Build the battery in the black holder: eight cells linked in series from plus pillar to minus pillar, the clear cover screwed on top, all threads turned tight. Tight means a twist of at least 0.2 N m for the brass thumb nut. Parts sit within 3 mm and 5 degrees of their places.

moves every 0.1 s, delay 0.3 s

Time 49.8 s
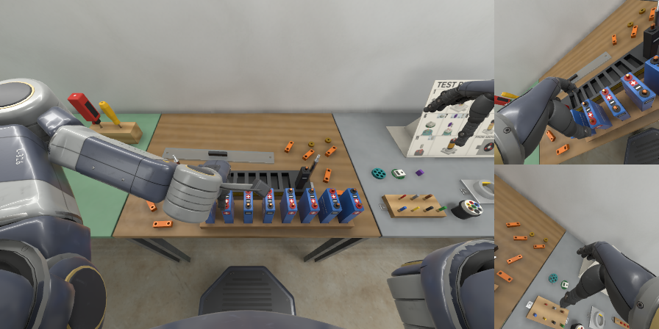C555 R622579336500600500500500600096t515488623i521606624m504606625r487607622l472604602e626559239 L484614308500600500500500400082t515501624i524405625m506404625r490460566l479461560e412552309 E500554

L499508500
L499517500
L499521499501500499500
L499521499e503510502
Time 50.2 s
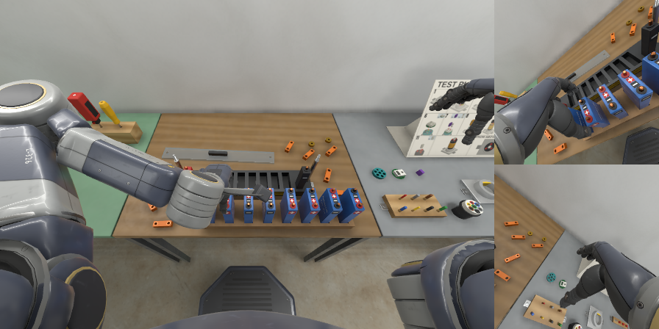C555 R624578336500600500500500600096t515488623i521606624m504606625r487607622l472604602e627558239 L485615307500600500500500400082t515501624i524405625m506404625r490460566l479461560e413552310 E500554

L499518498e504507502
L499514498t500495500i500504500m500504500
L499508499t500487500i500512500m500512500
L499503500t500487500i500512500m500512500
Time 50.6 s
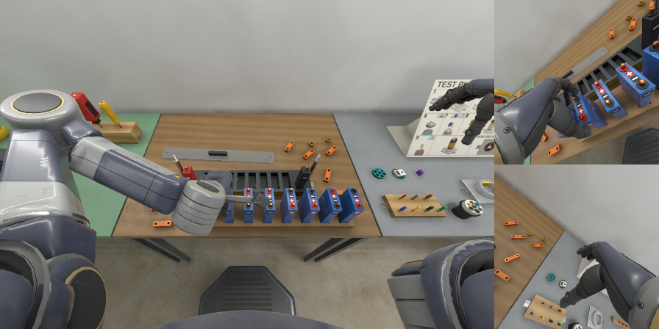C555 R623578336500600500500500600096t515488623i521606624m504606625r487607622l472604602e627558239 L484623307500600500500500400082t515501624i524405625m506404625r490460566l479461560e414557311 E500554

Lt500498500i500505500m500507500
Lt500492500i499501500m500500499r500500499l500500499
Lt501481499i499506500m500505499r500500497l500500497
Lt501470497i499511500m500510498l501500497
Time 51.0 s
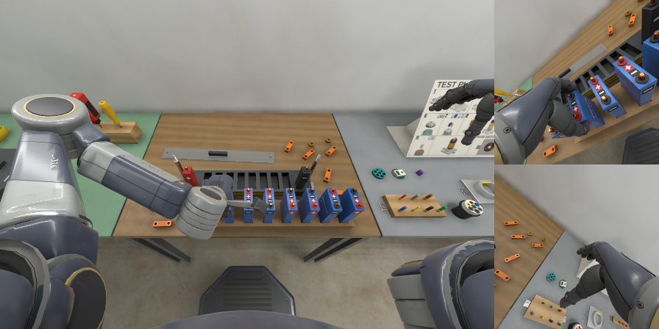C555 R623578336500600500500500600096t515488623i521606624m504606625r487607622l472604602e627558239 L484627307500600500500500400067t515494624i524413625m506413625r490460566l479461560e415559311 E500554

Li499512500m500511499r500500497
Lt502470496i499516499m500514498r500500497l501499497
Lm500515498
Lr500500497l500500498
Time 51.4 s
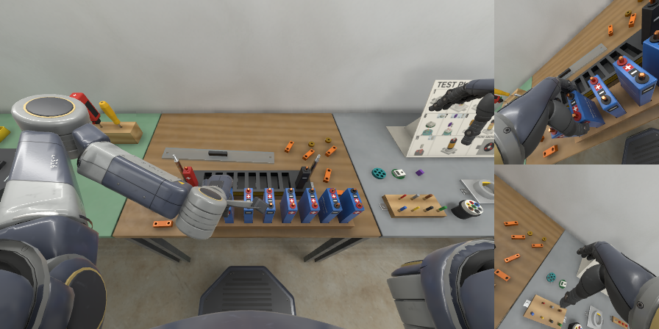C555 R623578336500600500500500600096t515488623i521606624m504606625r487607622l472604602e627558239 L484627307500600500500500400065t515492624i524413625m506413625r490460563l479461557e415559311 E500554

L499497499i499515499m500514498r500499497l500500498
L499486499
L499474501r500499498l500499498
L497467508e488479493
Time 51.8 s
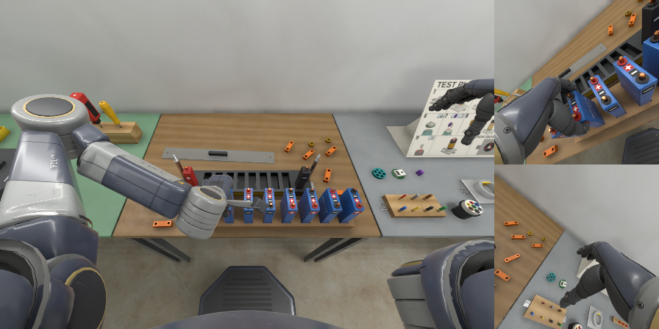C555 R623578336500600500500500600096t515488623i521606624m504606625r487607622l472604602e627558239 L484627307500600500500500400064t515493624i524414625m506413625r490460560l479460555e415559311 E500554

L495467517r500499498l500499498
L492479532
L488494544e473495482
L479500546r499499499l500499499e470497478
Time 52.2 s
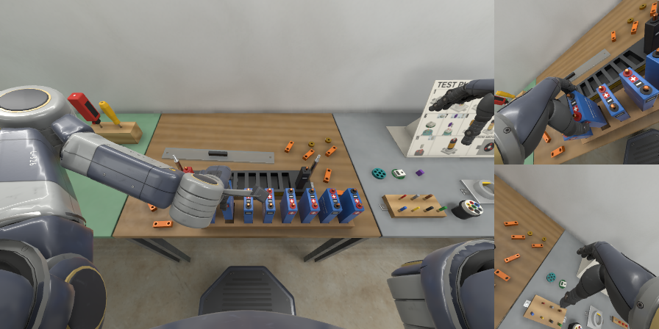C555 R623578336500600500500500600096t515488623i521606624m504606625r487607622l472604602e627558239 L484617310500600500500500400064t515493625i524413625m506413625r490459558l478460553e412554309 E500554

L470501540500500500500e468498474
L462501530e466498469
L459501521e469498467
L468505512e478502475
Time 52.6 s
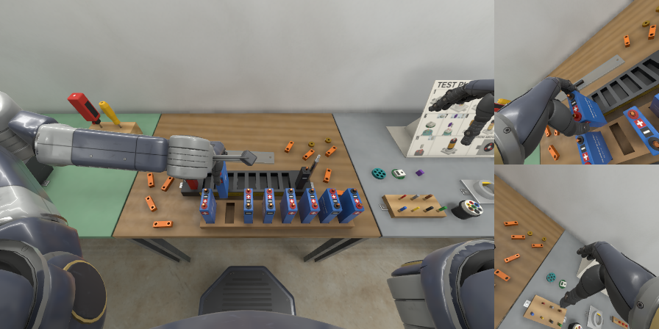C555 R623578336500600500500500600096t515488623i521606624m504606625r487607622l472604602e627558239 L477615328500600500500500400064t515493625i524413625m506413625r490458556l478458551e401551302 E500554

L482509506e489506487
L493507503e497505496
Le501501500
hold
